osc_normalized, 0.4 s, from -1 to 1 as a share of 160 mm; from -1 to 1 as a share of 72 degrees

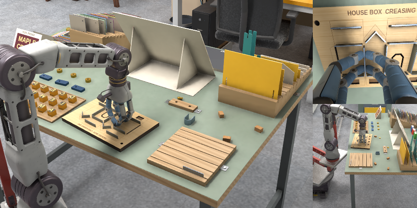R 656 92 871, -2 0 -100, -32 95 1, 0, tips 18 -8 146, 18 7 147, -18 8 147, -18 -8 147. Base. Camera 124 -1143 1758, 41 74 -53, 87 -50 -3

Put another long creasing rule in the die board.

[0.000, 0.000, 0.049, 0.000, 0.000, 0.000, 0.95, 0.000, -0.021, 0.002, 0.000, 0.023, 0.003, 0.000, 0.026, 0.003, 0.000, -0.023, 0.003, 0.000, 0.000, 0.000]
